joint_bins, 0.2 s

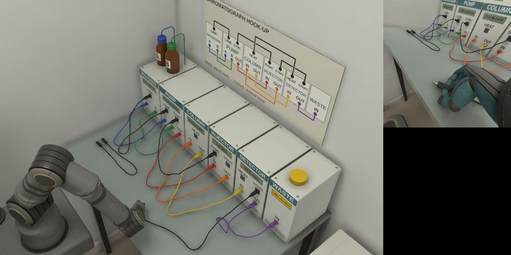R joints 63 26 17 131 52 49 -104, 325 -83 2, -18 43 -88, 92 39 0, 3, tips 15 27 90, 15 50 91, 6 37 58. Torso joints 536. Base. Camera 20 -854 1163, 44 59 -68, 79 -61 -1

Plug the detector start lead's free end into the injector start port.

128 118 128 129 125 135 136 1 128 129 128 128 128 128 128 128 127 128 128 128 128
